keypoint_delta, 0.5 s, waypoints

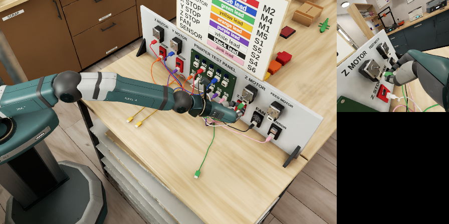R 251 854 693, 67 42 62, 63 11 -76, 4, tips 17 33 125, 16 58 126, 7 45 62. Base. Camera 1009, -1 78 62, 100 1 0

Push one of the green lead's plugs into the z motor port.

R502500504503501497497499503t501512497i502488495m500500500 B499500500
